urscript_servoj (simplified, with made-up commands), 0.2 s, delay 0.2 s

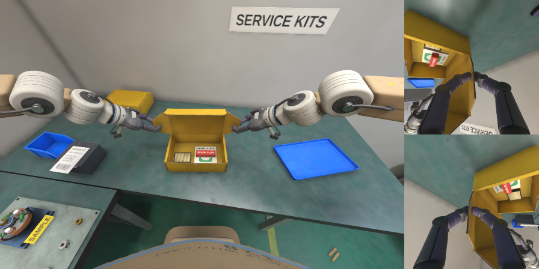R joints 101 44 -102 114 -41 -14 12, 484 -134 955, 48 49 -73, -78 62 -10, 0, tips 0 -8 146, 0 6 146. L joints 112 49 -119 114 -30 -6 7, 488 175 956, 47 -51 -73, 80 60 10, 0, tips 0 8 145, 0 -6 146. Torso joints 465. Base. Head 0 48. Camera 103 0 1332, 67 0 -75, 0 -100 0
right: servoj([1.7573, 0.7761, -1.7871, 1.9966, -0.7222, -0.2394, 0.2015])
right: rq_move(255)
right: set_thumb([0.000, -0.008, 0.146])
right: set_index([0.000, 0.006, 0.146])
left: servoj([1.9471, 0.8555, -2.0741, 1.9831, -0.5317, -0.0986, 0.1245])
left: rq_move(255)
left: set_thumb([0.000, 0.008, 0.145])
left: set_index([0.000, -0.006, 0.146])
set_torso([0.465])
set_base([0.000, 0.000, 0.0000])
set_head([-0.0016, 0.8393])

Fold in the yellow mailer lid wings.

right: servoj([1.7594, 0.5022, -1.7922, 2.1861, -1.0236, -0.7469, 1.2468])
right: set_thumb([0.000, 0.005, 0.140])
right: set_index([0.000, -0.012, 0.137])
left: servoj([1.9139, 0.6606, -2.0331, 2.2365, -0.7180, -0.6728, 1.0385])
left: set_thumb([0.000, -0.004, 0.140])
left: set_index([0.000, 0.010, 0.137])
set_base([0.000, 0.000, 0.0002])
